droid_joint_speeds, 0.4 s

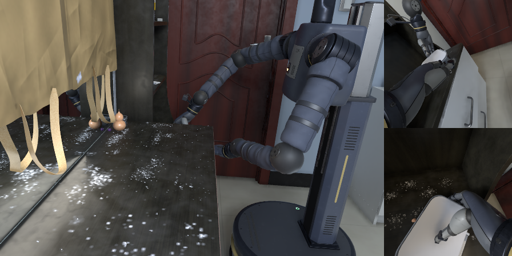R joints 65 51 -107 88 -135 31 -71, 549 -244 72, -2 53 -85, 82 -47 -32, 96, tips 15 -12 123, 21 105 124, 4 106 125, -12 106 122, -28 104 102. L joints 23 23 -80 92 -3 -23 37, 364 -89 16, 17 -28 -95, -50 80 -32, 18, tips 69 -87 86, 30 -116 117, 5 -124 124, -19 -117 118, -43 -98 103. Torso joints 568. Camera 454 1135 621, 2 -94 -34, -100 -5 6

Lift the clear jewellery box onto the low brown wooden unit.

[-0.01, -0.08, -0.09, -0.11, -0.05, -0.10, 0.08, 0.08, 0.000, 0.000, 0.000, 0.000, 0.000, 0.000, 0.000, 0.000, 0.000, -0.001, 0.003, 0.000, 0.000, 0.000, 0.000, -0.04, -0.04, 0.02, -0.13, -0.05, 0.10, 0.00, 0.74, 0.000, 0.000, 0.000, 0.000, 0.000, 0.000, 0.000, 0.002, 0.002, 0.000, 0.000, 0.000, 0.000, 0.000, 0.000, -0.001]
